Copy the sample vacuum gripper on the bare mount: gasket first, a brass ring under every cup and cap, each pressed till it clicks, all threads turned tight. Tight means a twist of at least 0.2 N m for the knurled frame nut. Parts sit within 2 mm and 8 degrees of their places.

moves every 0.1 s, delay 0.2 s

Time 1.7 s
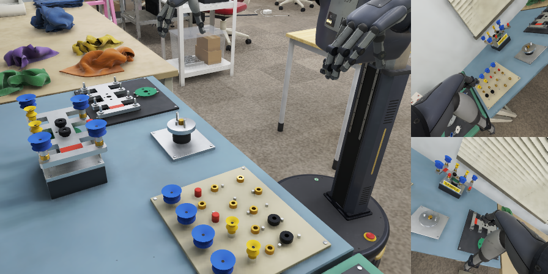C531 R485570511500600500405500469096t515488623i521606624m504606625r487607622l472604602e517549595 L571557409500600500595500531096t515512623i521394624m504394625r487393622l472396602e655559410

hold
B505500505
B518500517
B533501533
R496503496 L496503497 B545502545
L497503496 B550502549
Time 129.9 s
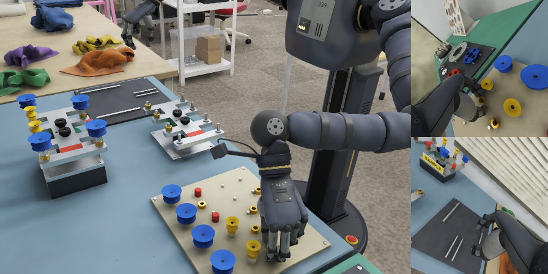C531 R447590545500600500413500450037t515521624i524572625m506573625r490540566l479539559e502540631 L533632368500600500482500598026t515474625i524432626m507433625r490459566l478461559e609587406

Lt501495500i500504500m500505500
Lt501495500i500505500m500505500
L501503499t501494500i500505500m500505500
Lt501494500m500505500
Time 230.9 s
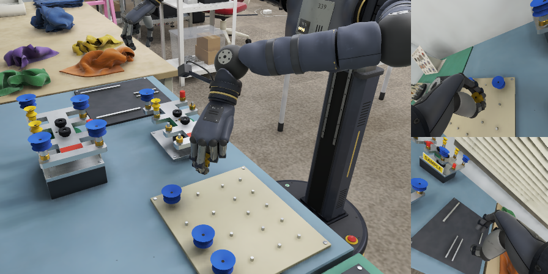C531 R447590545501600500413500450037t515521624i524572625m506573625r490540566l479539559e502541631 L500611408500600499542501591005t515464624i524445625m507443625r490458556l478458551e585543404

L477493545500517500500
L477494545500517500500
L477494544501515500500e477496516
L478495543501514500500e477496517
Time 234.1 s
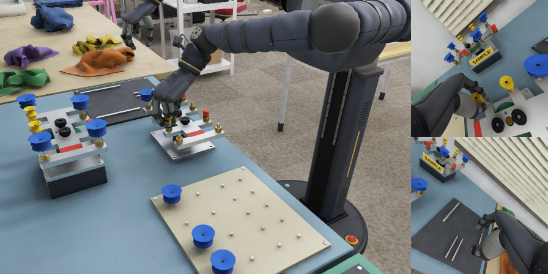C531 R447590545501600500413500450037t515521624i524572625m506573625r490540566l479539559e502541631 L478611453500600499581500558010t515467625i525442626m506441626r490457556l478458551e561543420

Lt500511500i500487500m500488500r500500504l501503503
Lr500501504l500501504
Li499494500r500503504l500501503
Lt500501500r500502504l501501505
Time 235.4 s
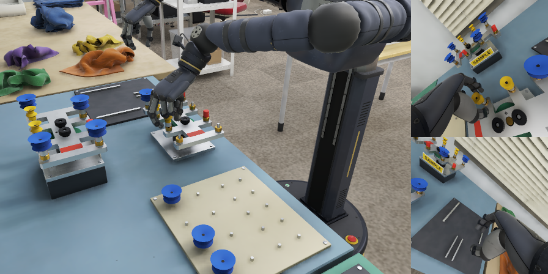C531 R447590545501600500413500450037t515521624i524572625m506573625r490540566l479539559e502541631 L478610453500600499581501558036t515479625i524427626m507428626r490460566l479461560e561543420

L508475502501500500500e508483496
L513483503e508488495
L516497503e508495494
L513506502e505503495
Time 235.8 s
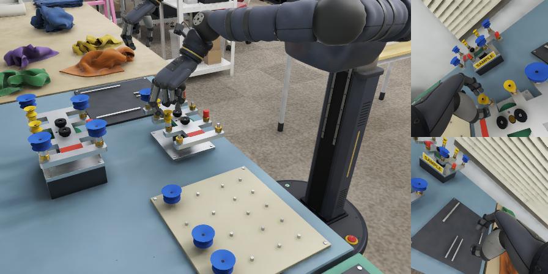C531 R447590545501600500413500450037t515521624i524572625m506573625r490540566l479539559e502541631 L479602454500600500581500558036t515479625i523427626m507428626r490460566l479461560e563538419

L506508501e501505498
L501507501e499503500
L500508501
L500510500
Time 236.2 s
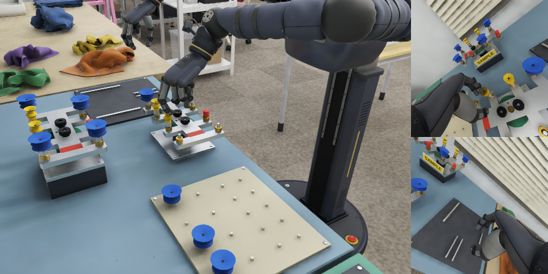C531 R447590545501600500413500450037t515521624i524572625m506573625r490540566l479539559e502541631 L484602455499600500581500558036t515479625i523428625m507428626r490460566l479461560e566538417

L500512500
L501514500
L501514500i501498501
L501515500
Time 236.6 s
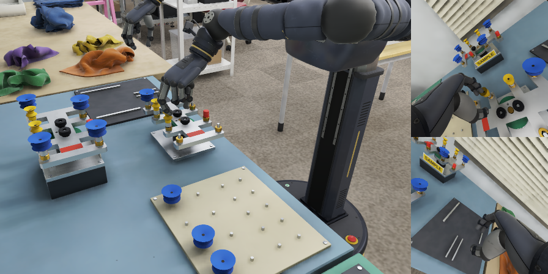C531 R447590545500600500413500450037t515521624i524572625m506573625r490540566l479539559e502541631 L484602455498600500581502558035t515479625i523429625m507428626r490460566l479461560e566538417

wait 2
Li502496502
hold
Li502495502
L501515501
L502508498501501497500t500507499i502486501m500493499
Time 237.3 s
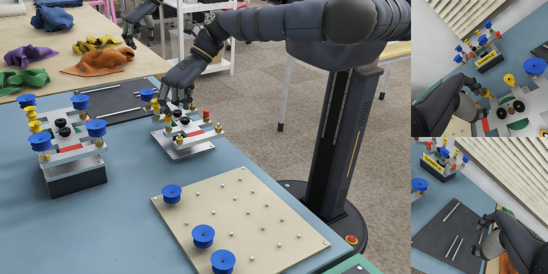C531 R447590545500600500413500450037t515521624i524572625m506573625r490540566l479539559e502541631 L484602454496600499581503558035t515479625i524430625m507428626r490460566l479461560e566539417

L503495492501501499500t500509500i502482501m500491500
L504489478500500500500i501482500
L508491463500501500500t500504500i499494499e525494483
L514498454500503500500i499504500e532499479
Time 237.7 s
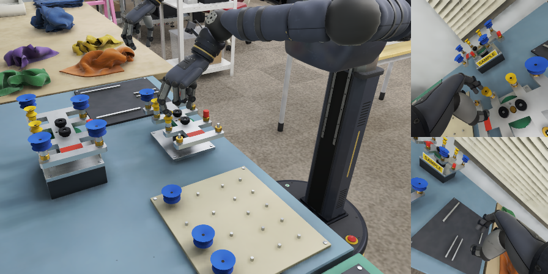C531 R447590545501600500413500450037t515521624i524572625m506573625r490540566l479539559e502541631 L485601452496600500582503558052t515485625i525416626m507420625r490460566l479461560e567538416

L515502451500504500500i499506500e536503478
L514505449500504499500i499505500e534506481
L514506448500504499500e535505483
L514507449501504499500e532506486
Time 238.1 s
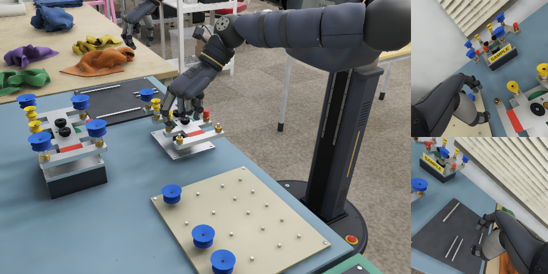C531 R447590545500600500413500450037t515521624i524572625m506573625r490540566l479539559e502541631 L490600432496600499584503554055t515488624i524417625m507419626r490460566l479461560e580538407

L514507449500504500500e531508488
L515509449500505500500e526507491
L515510450500505499500
L513510450500505499500
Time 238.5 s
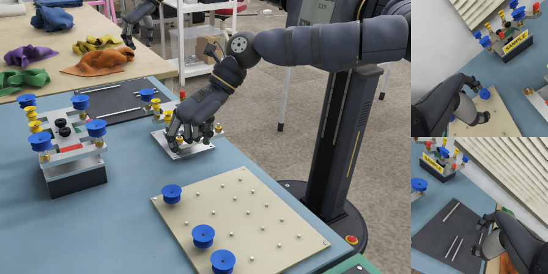C531 R447590545501600500413500450037t515521624i524572625m506573625r490540566l479539559e502541631 L496603410497600500587502549054t515488624i524419625m507419626r490460566l479461560e594541401

L513512450500505500500
L514513450500504500500
L514514450500504500500
L514514451499504500500e505508499
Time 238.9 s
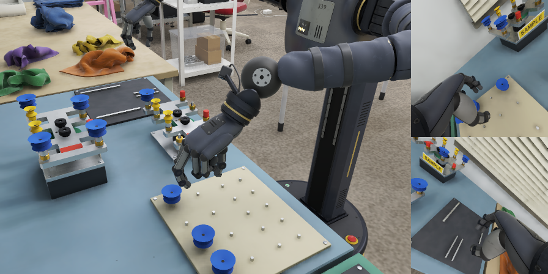C531 R447590545501600500413500450037t515521624i524572625m506573625r490540566l479539559e502541631 L501608388499600501591501542054t515488624i524419625m507419626r490460566l479461560e603544398

L514514451499504499500
L512512455499503499500
L511512462500503500500
L509513471
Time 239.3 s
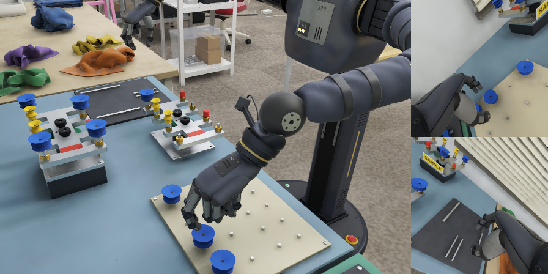C531 R447590545500600500413500450037t515521624i524572625m506573625r490540566l479539559e502542631 L507614366500600501593500537054t515488624i524419625m507419626r490460566l479461560e605549397

L506512481
L502509490
hold
hold
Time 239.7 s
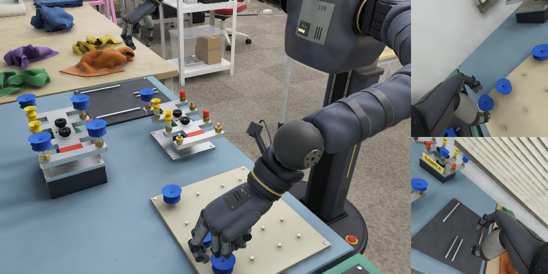C531 R447590545500600500413500450037t515521624i524572625m506573625r490540566l479539559e502542631 L510619355500600501594500535054t515488624i524419625m507419626r490460566l479461560e603555398

hold
hold
hold
L500509499
L500517499499500499500
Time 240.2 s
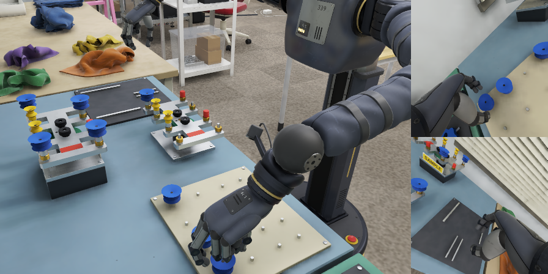C531 R447590545501600500413500450037t515521624i524572625m506573625r490540566l479539559e502542631 L510620355500600501594500535054t515488624i524419625m507419626r490460566l479461560e602556398

L501520500
L500516500
L500509500
L500503500
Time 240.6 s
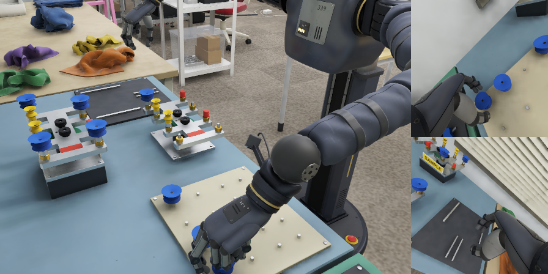C531 R447590545501600500413500450037t515521624i524572625m506573625r490540566l479539559e502542631 L511626355500600500594500535054t515488624i524419625m507419626r490460566l479461560e601558398

hold
hold
Lt500496500i500504500m500505500
Lt500495500i500505500
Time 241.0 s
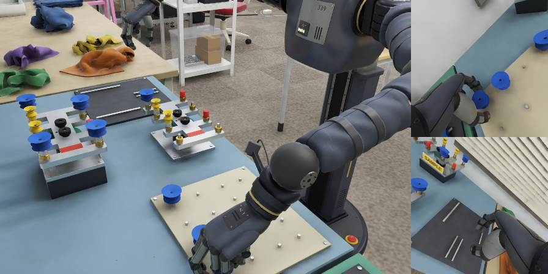C531 R447590545501600500413500450037t515521624i524572625m506573625r490540566l479539559e502542631 L510628355500600500594500535054t515488624i524419625m507419626r490460566l479461560e601560399

Li500505500m500506500
Lt500496500i500505500m500506500
Lt500496500i500505500m500506500
Lt500496500i500505500m500506500
